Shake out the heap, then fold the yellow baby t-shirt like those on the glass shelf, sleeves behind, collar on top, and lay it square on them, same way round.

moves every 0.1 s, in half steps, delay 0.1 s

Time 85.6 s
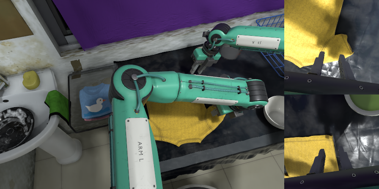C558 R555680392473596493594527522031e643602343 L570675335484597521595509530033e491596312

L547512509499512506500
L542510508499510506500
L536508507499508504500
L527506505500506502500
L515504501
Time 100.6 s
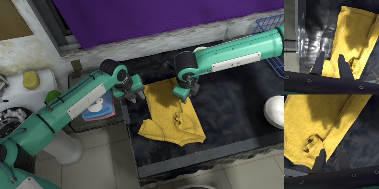C558 R538669348513599503554490584026e619586343 L489669351532594508592467522031e419606271

R495502472495472505500 L498502531501500504500
R493506475495472505500 L500506533
R491508475495470505497 L502508534498498502500
R489510474497468505500 L504512534498498502500
R487510474497468505500 L506514533501500504500
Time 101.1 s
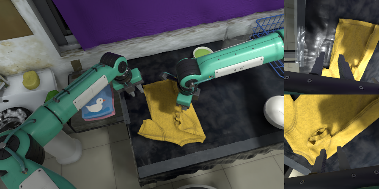C558 R536671341508600502529496596023e619589344 L488671361530595507592469523031e425607278

R485512476497470507500 L507516535e528506531
R483514477497470507500 L509516535500500502500
R486514478497470505500 L510516533500500502500
R486514480499472504500 L510516531501500504500
R486512482499476504500 L508514529
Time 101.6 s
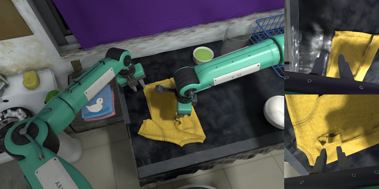C558 R531675335503600501501499600023e617593344 L490676370528596507593471523031e432610285

R488510482499478504500 L509514525500500502500
R491508485499480504500 L506510521
R493506487498484502500 L505508515
R497504493498492502500 L503502507500500502500
R499500496
